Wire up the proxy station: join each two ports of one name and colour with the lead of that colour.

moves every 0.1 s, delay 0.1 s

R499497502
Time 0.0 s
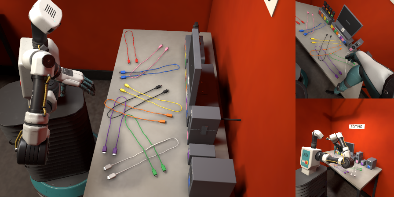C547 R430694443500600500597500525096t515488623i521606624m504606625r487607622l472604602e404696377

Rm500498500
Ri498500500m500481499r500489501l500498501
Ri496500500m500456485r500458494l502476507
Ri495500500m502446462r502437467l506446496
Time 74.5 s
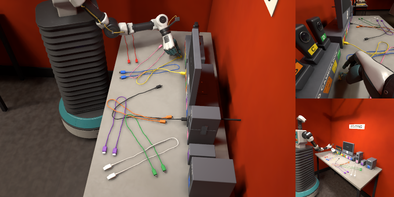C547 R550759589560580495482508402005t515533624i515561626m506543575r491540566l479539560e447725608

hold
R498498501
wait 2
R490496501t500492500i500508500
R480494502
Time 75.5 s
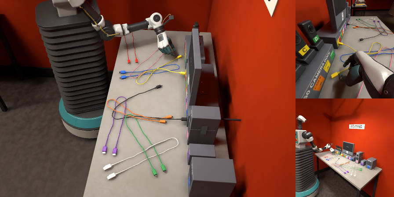C547 R540756590560580495482508402016t515525624i516569626m506543575r491540566l479539560e437730608

R497492501
hold
hold
R504501500500494500500t500501500i499499500
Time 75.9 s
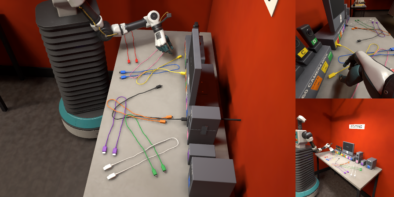C547 R538754590560580495482508402016t515525624i516569626m506543575r491540566l479539560e436730608

R509505500499487501500
R512508499498480501500
R513508499497476501500
R513507499497473501500
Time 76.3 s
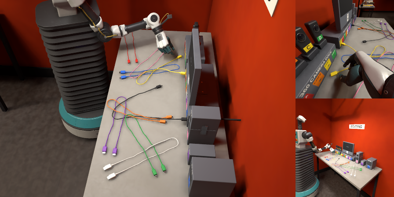C547 R541756590559580504497507400015t515525624i515568626m506543575r491540566l479539560e435731605

R513508499497472501500
R512508500497473501500
R511508500497476501500
R509508500497480500500
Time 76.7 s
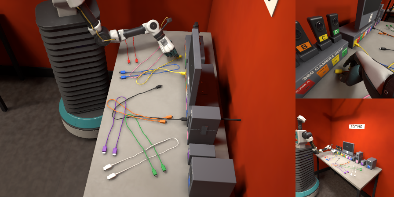C547 R547760590553582522534503406015t515526624i515568626m506543575r491540566l479539560e433733596

R508509500498484499500
R505509501499489500500
R503508501
R501504501500498500500
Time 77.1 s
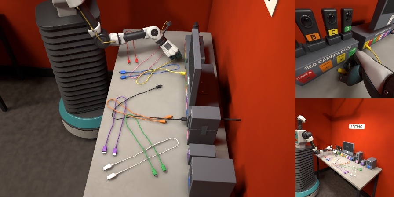C547 R550765590546583531555500417015t515526624i515568626m506543575r491540566l479539560e433732591

hold
hold
R499499501t500504500i501494500
R499500501
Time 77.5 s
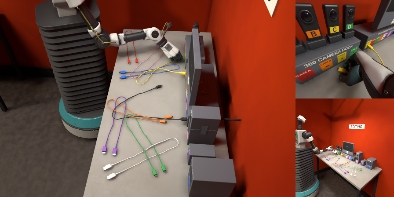C547 R550766590546583532557501418015t515526624i515568626m506543575r491540566l479539560e434732591

Rt500504500i500493500
Rt500504500i500494500
Ri500494500
Rt500504500i501493499
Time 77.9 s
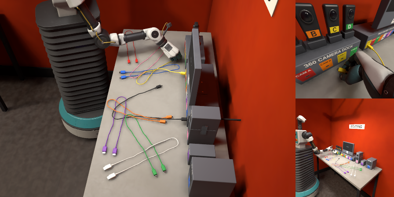C547 R551766591546583532557500418006t515531624i516561626m506543574r491540566l479539560e434732591

Rt500502500i501494499
R498499501t500506498i501492497m500500499r500500499l500500499
R497491501t500512496i502486495m500500497r500500497l500500497
R494482501500501500500t501515495i503485494l501500497
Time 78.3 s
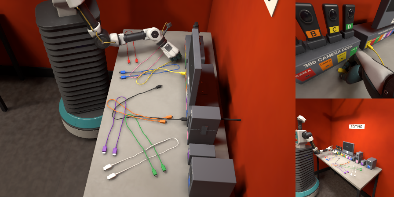C547 R550766590546583532557501418004t516531624i516557626m506543574r491540566l479539559e434732591

R484476501500506499500t501510497i502491497m500500497r500500497
R471478501500512499500t501507498i501493497m500500497r499500497l501501497
R459483502500519500500t501508498i500492497m500500497
R457488502499523500500t501510497i501490496m500500497r500500497l500500498
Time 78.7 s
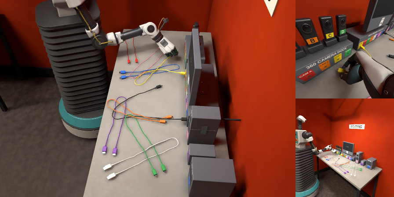C547 R543758590550583527547500412003t515532624i516557625m506544570r490540562l479540556e429734592

R471496499499526500500t502512497i502488496m500500497r500501497l500500498
R492502496500527500500t502513496i502486495m500500497l500500498
R516506495500525500500t502515495i502485494m500500497r500501497l500501498
R530507496499521500500t502513496i502487495m500500497l500501498
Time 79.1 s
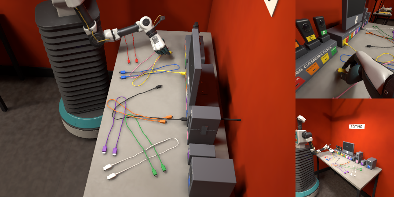C547 R534758589556583508513500401003t515532624i516557625m506544566r490541558l479540553e424735601

R533506498499515500500t501508498i501492498m500500497r500501498
R529504499500511500500t501507498i501493498m500501498l500501499
R521501499500506500500t501509498i501490497r499502499
R513499499t501510497i502488496
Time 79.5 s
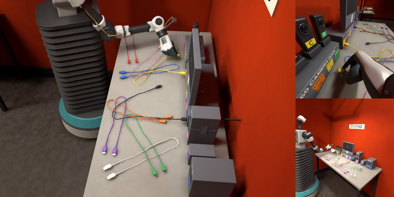C547 R547761587556583496493500400004t515532624i516558626m506545563r490542556l478541551e441728605

R506499499t501509498i501490497
Rt501507498i501492497
hold
hold
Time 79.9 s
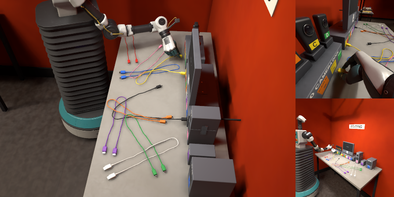C547 R550761587556583495492500400004t515532624i516557626m506545563r490543556l478542551e445726606

R500497500500503500500t501509498
R502496500500505500500t502509497
R504496500500505499500
R505498499
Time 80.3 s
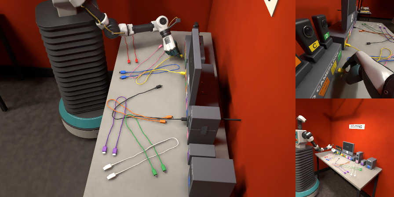C547 R551761586556583493488500401004t515532624i516558626m506545563r490543556l478542551e447725606

R504498499500501500500
R503498500
R502497501
R502498501
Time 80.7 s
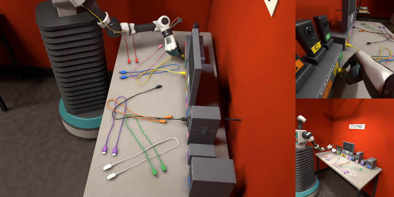C547 R552761586556583492487500401004t516532624i516558626m506545563r490543556l478542551e449723607

R503498500
R503498500t502510497i502489496
Rt502512497i502486495
R502498501t503514496i502485494
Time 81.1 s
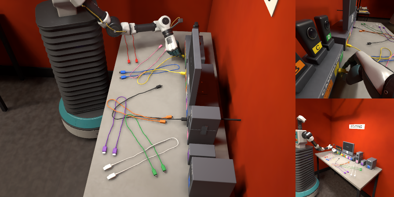C547 R553761586555583492486500401003t514533623i516558625m506545563r490543556l478542551e450722607

Rt504516496i503483494
Rt504517495i503481493
Rt505518494i504480492
Rt505519493i504478491
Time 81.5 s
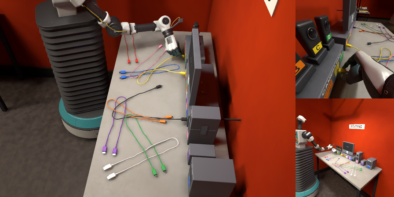C547 R553760586555583492486500401003t514534624i516558626m506545563r490543556l478542551e451722607

R502498501500501499500t505521492i503476489
R503498502501501499500t506521492i500475488
R503498502501501499500t508521492
R504498502501501498500
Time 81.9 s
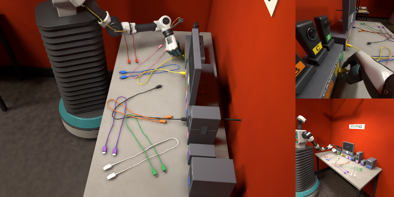C547 R554760586556583492485500401001t512535623i519558626m506545563r490543556l478542551e451722607

R504499502501501499500
R503499502501501499500t510520492i502476489
hold
R503499502
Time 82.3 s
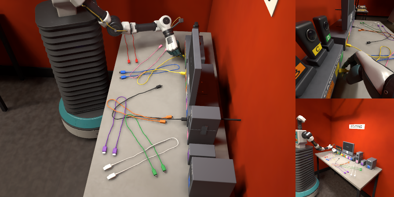C547 R554760586556582492483502401001t512535623i517558626m506545563r490543556l478542551e452721607

Rt512521492i504477490
hold
R504499502
R506499504501501498500
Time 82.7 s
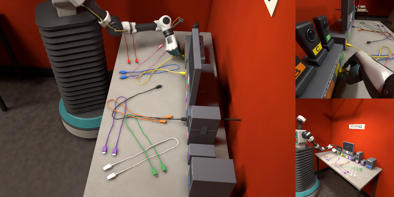C547 R554760586556582492483502401002t513534623i516558626m506545563r490543556l478542551e452721607

R507499506502503498500
R508500506503503498500
R507499504502503498500t502521492
R507499504502503497500
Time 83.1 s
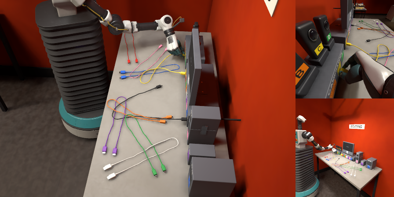C547 R555761587557581492480504402001t521535623i516558626m506545563r490543556l478542551e453720608

R507499503502502497500
R507499503t501519493
hold
hold
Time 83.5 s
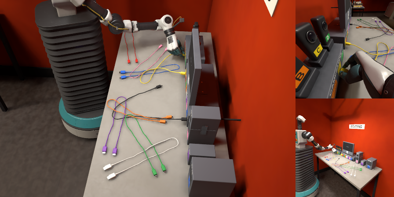C547 R556760587559580491477506403001t519536623i516559626m506545563r490543556l478542551e454719609

hold
R506500502
R506500501t501518494i505474489
R507500501501500499500
hold
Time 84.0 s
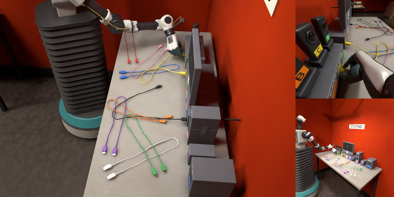C547 R556760587559580491477506403001t518536623i516559626m506545563r490543556l478542551e454719608

hold
hold
R503500502t502516494i504476490
R500500503
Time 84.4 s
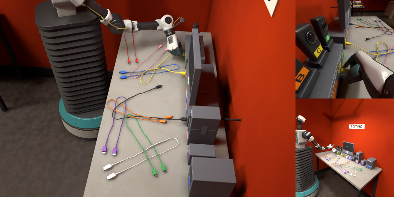C547 R556760587559580491476507403001t517536623i516559626m506545563r490543556l478542551e455718608

R496500503t502514495i503478491
R493499504t502513495
R486499503500499500500
R478498500499498501500t501512496i502483493
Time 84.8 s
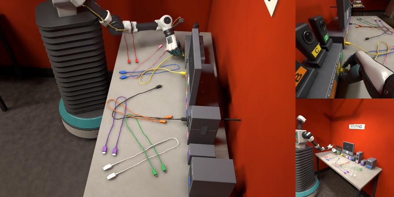C547 R555761588560580492477507403002t518534624i517558626m506545563r490543556l478542551e452720608

R468500497498495501500t500507498i501489496
R461502494498493502500t499506498i501492497
R462507492497492503500t499507498i501491497
R470509491497491503500i501492497
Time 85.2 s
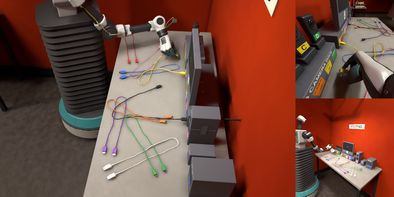C547 R543762587558581494482505402004t518532624i516557625m506545563r490543556l478542551e440729606

R492509493497493502500i501492498
R513506495498495501500
R521503498
R517502499r500500501
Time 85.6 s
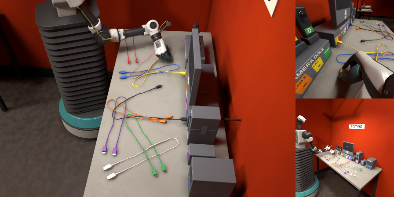C547 R538765584556582497492501400004t517532624i516558626m506545563r490543556l478542551e434732602

R508501500
hold
hold
R499499501t500506499i501493498
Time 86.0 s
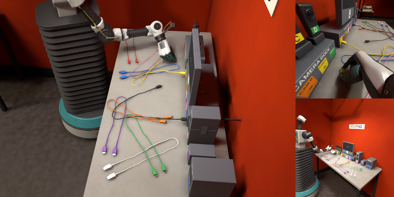C547 R543766583556583497493501400004t517532624i516558626m506545563r490543557l478542551e438730602

Rt500502499i500498499
Rt500499500i500501500
Rt500497500i500503500
Rt500495500i499505500
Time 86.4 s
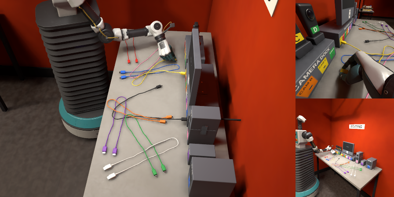C547 R543766583556583497493501400005t517531624i516558626m506545563r490543557l478542551e438730602

Rt499491500i499513499m500498503r500500503l501498502
Rt499494500i499514499m500498505r500498506l501497503
Rt499499500i499512499m500499507r500499504l500498505
R498497500i499507500m500500506
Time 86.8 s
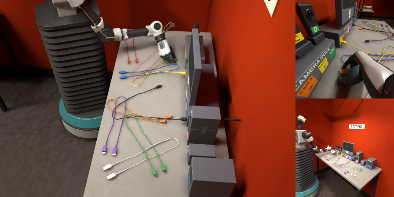C547 R543766583556583497493501400017t516523624i515568625m506543566r490542560l479540553e438730602

R496490501t499506499i500498500m500501506r500499504l500500505
R493482502t500510498i501489499m500501501r500499501l501501501
R487476504t501511498i502487498m500500497r500500497l501501498
R482477506t500497501i500502501m500500502r500499502l501500502
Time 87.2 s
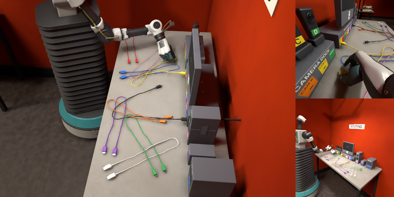C547 R542763584556583497493501400013t515529623i515570624m506543573r490541564l478539558e437731602

R483482505t499492502i499504502m500500502r500500502l500499503
R488488504r500500502l500499502
R494493502499500500500m500500501r500500502l500500501
R498496501
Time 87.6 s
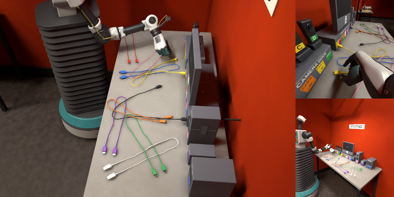C547 R536757585556583497493501400015t515526624i515569626m506543573r490541564l478539559e432732603

hold
hold
R503503499500493500500t500501500
R506507497500486500500
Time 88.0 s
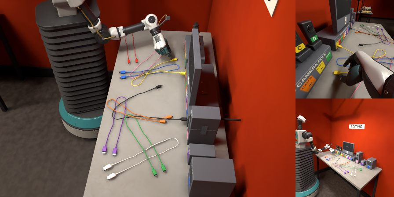C547 R536756585556583497494500400016t515525624i515569626m506543574r490540566l479539560e432733604

R508510496500482500500
R508510497500480500500
R507511497500482500500
R506511498500486500500
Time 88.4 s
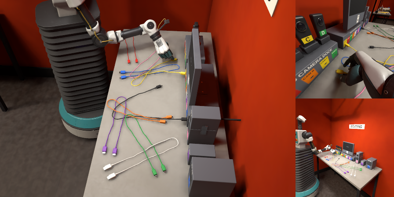C547 R539761584555583511519500402015t515526624i515569626m506543574r490540566l479539560e429734597

R504511499
R503510501
R501506501
hold
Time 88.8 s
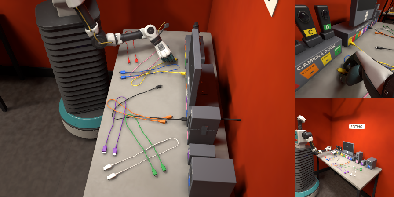C547 R541766584553583516528500404015t515526624i515569626m506543574r490540566l479539560e428734593

hold
hold
Rt500499500
R500499500
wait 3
R500500501t500505500i500494500
hold
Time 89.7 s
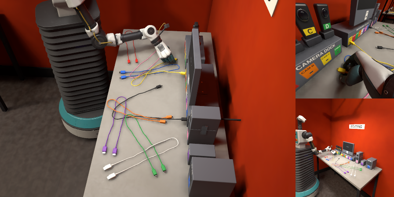C547 R541766584554583516528500404016t515525624i515569626m506543574r490540566l479539560e429734593

R499501501t500505500i501493500
Rt500505500i501493500
R499501501500499500500i501493500
Rt499505500i500493500
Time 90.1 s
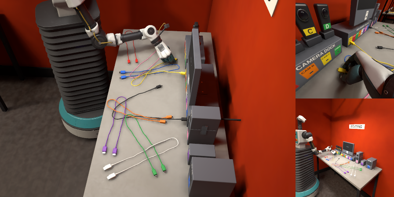C547 R542766584554583516528500404008t516530625i516562626m506543574r490540566l479539560e429734593

Rt499506499i501492499
R499499501i501493497r500500499
R499492501t500512496i502488495m500500498r500500497l501500498
R499484502500501500500t501518493i503483492m500500497l501500497
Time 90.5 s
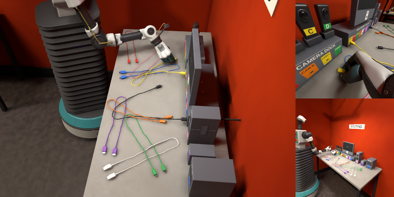C547 R542766584554583516528500404004t516531625i516557626m506543574r490540566l479539560e428734593

R500479505500507500500t501513496i502487496m500500497r500500497
R501483508499513500500t501508498i501492498m500500497r500500497l501500497
R506491509499518500500m500500497r500500497
R511498509500520500500i501491497m500500497r500500497l500500498
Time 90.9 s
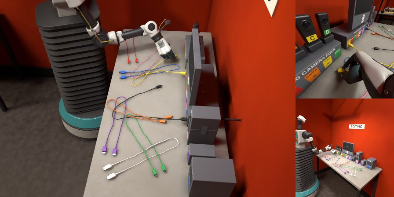C547 R542760585555583511520500402003t515532624i516558626m506543570r490540562l479539557e431733597

R515500506500518500500m500500497r500500497l500500498
R515500503499514500500
R512500501499508500500i501492497m500500497r500501498l500501498
R509500500
